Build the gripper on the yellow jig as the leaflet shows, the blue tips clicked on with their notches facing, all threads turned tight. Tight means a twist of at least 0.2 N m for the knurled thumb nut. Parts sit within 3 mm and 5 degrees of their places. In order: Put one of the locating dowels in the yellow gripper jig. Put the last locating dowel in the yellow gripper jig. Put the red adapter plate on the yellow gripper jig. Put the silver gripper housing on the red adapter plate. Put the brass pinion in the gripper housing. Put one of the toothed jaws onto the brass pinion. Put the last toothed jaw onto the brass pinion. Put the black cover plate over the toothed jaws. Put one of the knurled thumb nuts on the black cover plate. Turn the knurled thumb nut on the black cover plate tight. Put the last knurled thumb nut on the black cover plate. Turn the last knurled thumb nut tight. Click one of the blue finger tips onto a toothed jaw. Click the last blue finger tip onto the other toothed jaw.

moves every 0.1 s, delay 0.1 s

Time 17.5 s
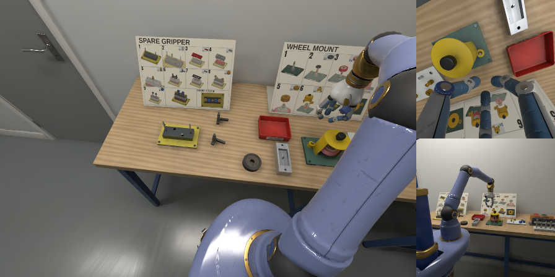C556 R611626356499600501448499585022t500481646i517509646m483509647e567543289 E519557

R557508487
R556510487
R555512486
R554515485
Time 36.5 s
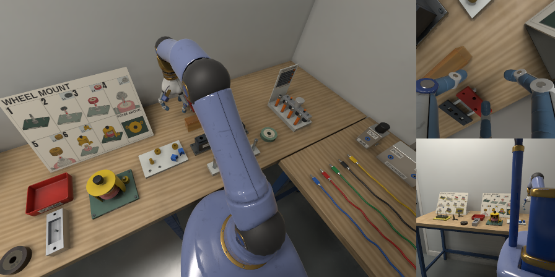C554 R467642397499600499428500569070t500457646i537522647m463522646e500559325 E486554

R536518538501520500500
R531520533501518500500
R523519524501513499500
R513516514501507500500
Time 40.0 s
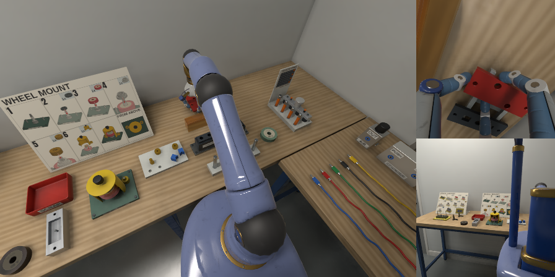C554 R484661416499600500456500590053t500465646i530517646m469517646e504578340 E486554

R498471493501498500500
R495465484500495500500
R490465471499489500500
R487469461499485500500
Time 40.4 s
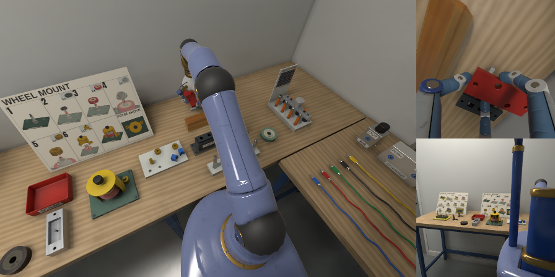C554 R482649412499600500451499587053t500466646i530517646m469517646e505571336 E486554

R484474455499483500500e496462465
R481477453499481500500
R478481453498480500500
R477483453498480500500
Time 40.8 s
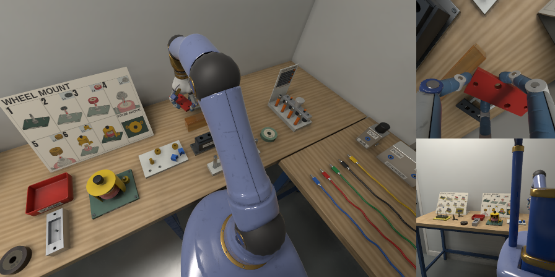C554 R475638393499600500430500571053t500466646i530517646m469517646e504554322 E486554

R475485454498480500500i483492494m518493494
R472487454498480500500
R470488455498479500500
R469488457499479500500
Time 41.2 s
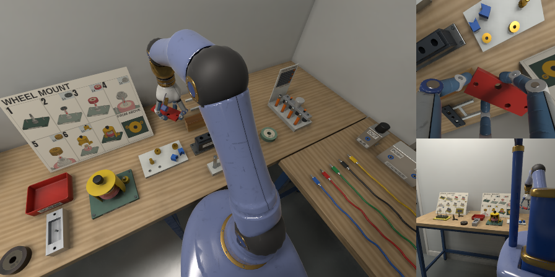C554 R464632372500600498412501547053t500466646i530517646m470517646e504545309 E486554

R467489458499480500500
R465490459498479501500
R463492461498479501500
R462492462498479501500
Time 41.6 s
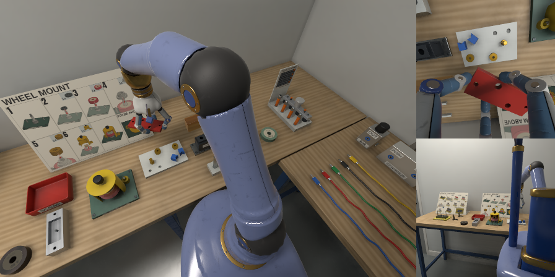C554 R449628354500600497402501517053t500466646i530517646m470517646e503541301 E486554

R460492463498480501500
R459492466499480501500
R458493468499480502500t500510497i482493494
R457494470498480502500
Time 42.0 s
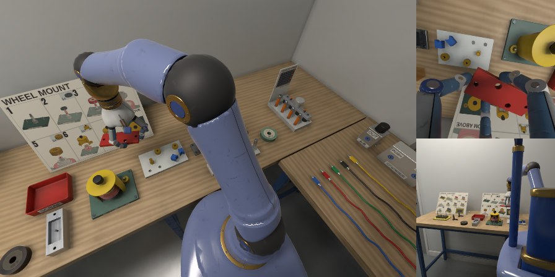C554 R434625340501600496400501490053t500466646i530517646m470517646e498542298 E486554

R458495472498481501500
R461496476499484501500
R469497482499488502500
R480497488499492502500
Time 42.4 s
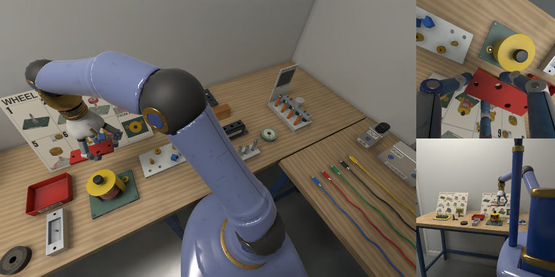C554 R414623327501600494408499461053t500466645i530517646m469517646e488547299 E486554

R490498494500496501500
R497499498500498501500
hold
hold
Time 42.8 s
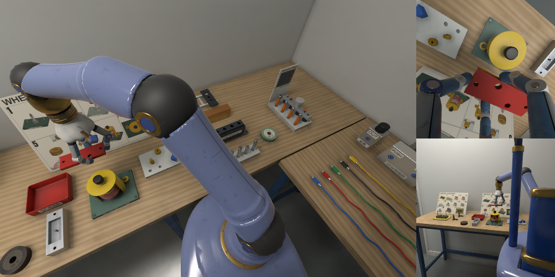C554 R410622325501600494410498456053t500466645i530517646m469517646e485550299 E486554

Rt500510498i482493494m519494494
hold
B498502500
B493507500
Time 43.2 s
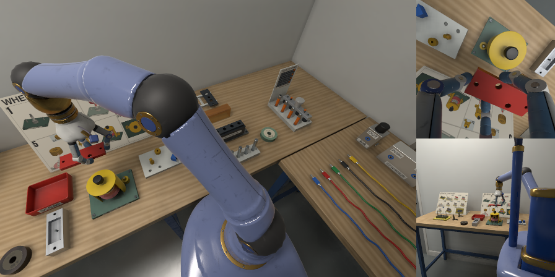C554 R410622325500600493410497456053t500467646i530517646m470518646e485549299 E486554

B486514500
B481519500
B480520500
B482518500
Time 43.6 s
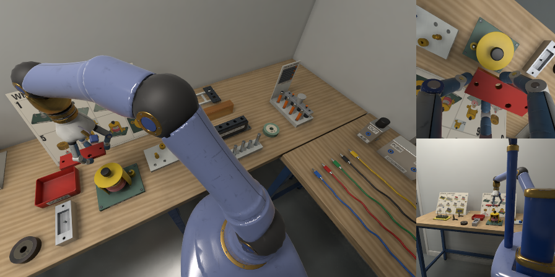C554 R411622325500600493410497456053t500467646i530517646m470518646e486549300 E486554

B487512500
Rt500509497i481494493
B499503500
B499505500
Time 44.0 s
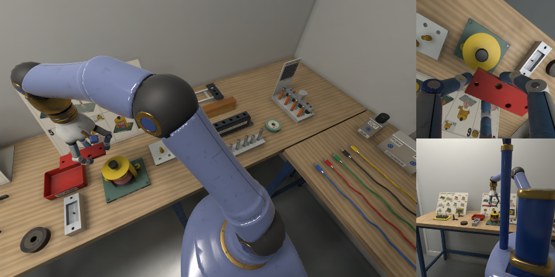C554 R410622325500600494410498456053t500467646i530518646m470518646e485549299 E486554

B498508500
B497511500
B496514500
B496517500
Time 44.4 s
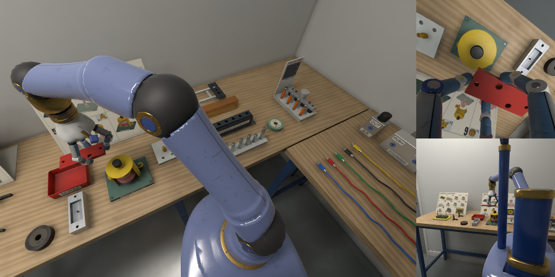C554 R410622325500600493410497456053t500467646i530518646m470518646e486549299 E486554

B495520500
B494523500
B493526500
B493528500
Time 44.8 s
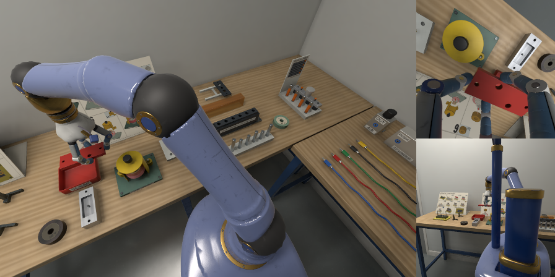C554 R411622325500600493410497456053t500467646i530518646m470518646e485549299 E486554

B492530500
B491533500
B491535500
B491538500
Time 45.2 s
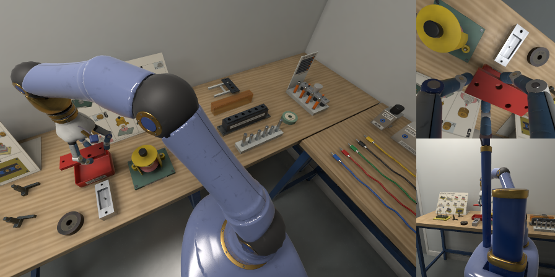C554 R410622325500600493410497456053t500467646i530518646m470518646e487549300 E486554

B490539500
B489540500
B489542500
B489543500
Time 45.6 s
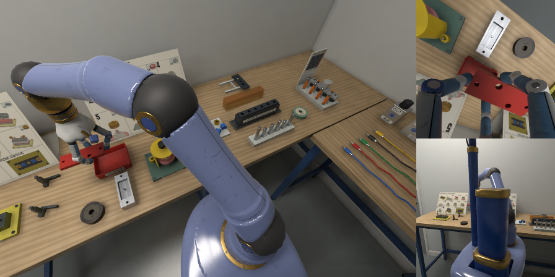C554 R410622325500600493410497456053t500467646i530518646m470518646e487549300 E486554

B489543500
B488545500
B488545500
B488545500
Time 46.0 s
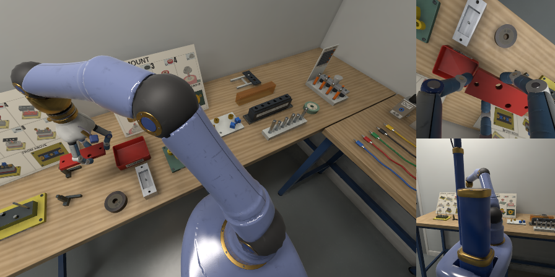C554 R410622325500600493410497456053t500467646i530518646m470518646e487549300 E486554

Rt500507498i480493493m520494493 B489544500
B489545500
B488545500
Ri481493494m519494494 B488544500
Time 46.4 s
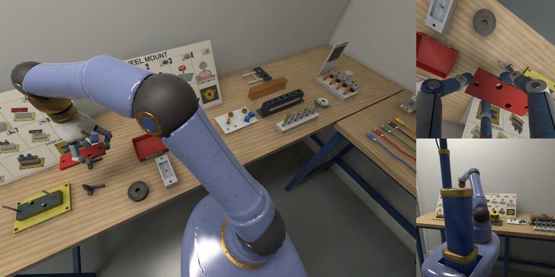C554 R411622325500600493410497456053t500467646i530518646m470518646e487549300 E486554

R501499500 B489542500
B490541500
B490540500
B490539500
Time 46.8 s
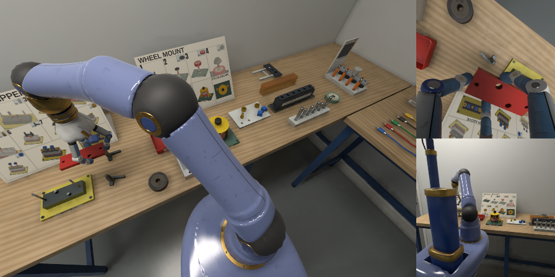C554 R410622325500600493410497456053t500467646i530518646m470518646e487550300 E486554

B490536500
B491534500
B492533500
B492531500
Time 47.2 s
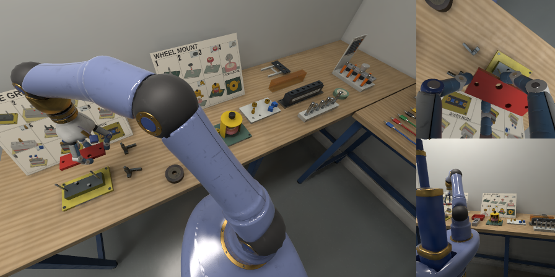C554 R410622325500600493410497456053t500467646i530518646m470518646e487550300 E486554

B493528500
B494525500
B494523500
B495520500
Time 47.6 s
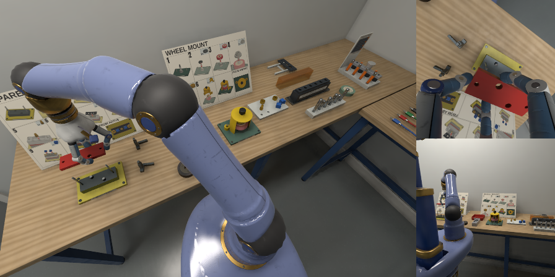C554 R410623325500600493410497456053t500467646i530518646m470518646e486550299 E486554

B496517500
B496513500
Ri480493493m520494493 B497510500
B498508500
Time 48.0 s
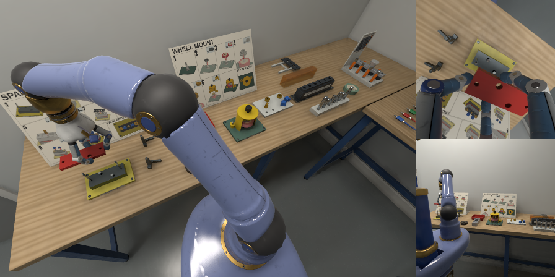C554 R410623325501600493410498456053t500467646i530518646m470518646e486550299 E486554

B499505500
hold
hold
hold
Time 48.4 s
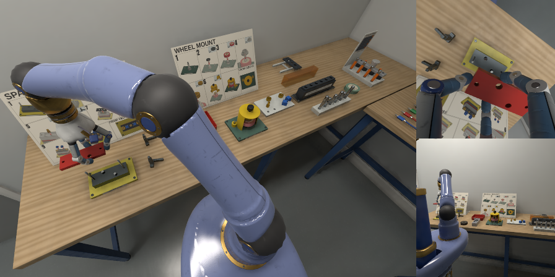C554 R410622325500600493410497456053t500467646i530518646m470519646e485550299 E486554

hold
R501494500t500506498i480494493m519494493
R502492500
R504503500
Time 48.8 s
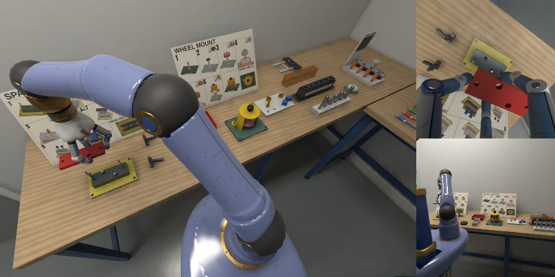C554 R411621325500600493410497456053t500467646i530518646m470519646e485549299 E486554

R507518501
R510529502
R510533501t500506499
R507528501
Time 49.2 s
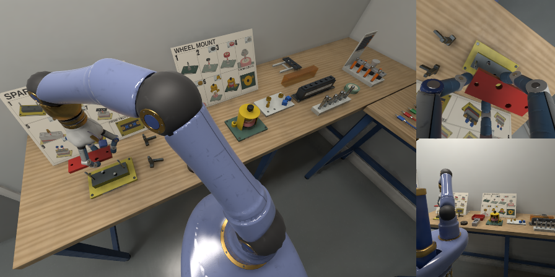C554 R414630325501600493410497456053t500467645i530518646m470519646e487549299 E486554

R503519500
R501509500
hold
hold
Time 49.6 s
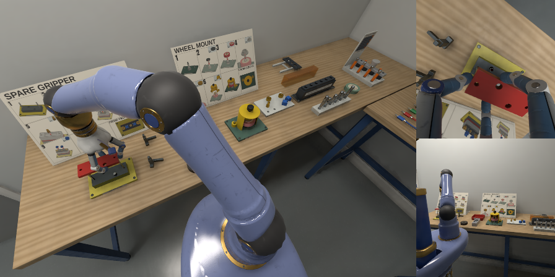C554 R415638325501600493410498456053t500467646i530518646m470518646e486549300 E486554

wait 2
R501502499501500500500
R502505499502500500500
R502505500502501500500
R501504500
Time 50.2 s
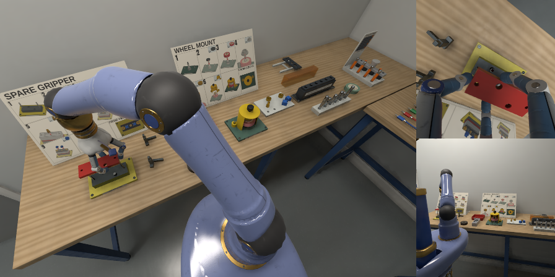C554 R415638325501600494410498456053t500467646i530518646m470518646e486549300 E486554

R500504500500500500500
R500505500
R500505501
R500507501m519494494
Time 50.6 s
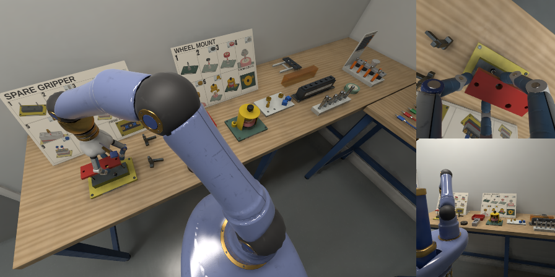C554 R415641325501600496410499456053t500467646i530518646m470518646e486550300 E486554

R499507501
R499505500
R501502500m520494493
R502502500
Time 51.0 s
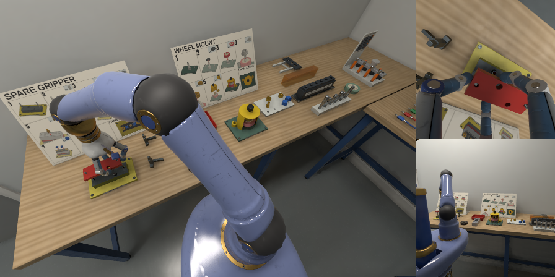C554 R415644326501600496410499456053t500467646i530518646m470518646e485551301 E486554

R501501500
R499501499m519494494
R499502499
R501502499
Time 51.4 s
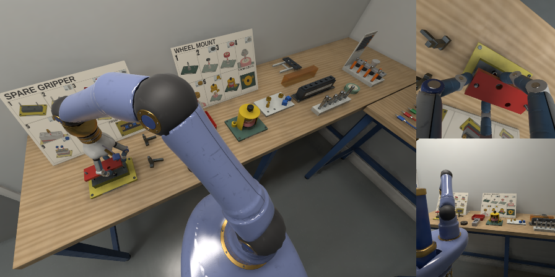C554 R415645325501600496410499456053t500467646i530518646m470518646e485551301 E486554

R501502499
Ri480494493m520495494
hold
hold
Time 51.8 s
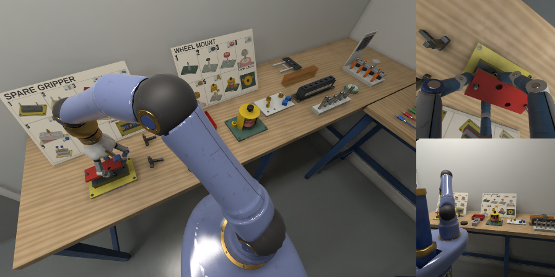C554 R415646325501600496410499456053t500467646i530518646m469518646e485551301 E486554

R501502500500500502500
R501506499501500505500
R501509499501500507500
R501510499501500507500
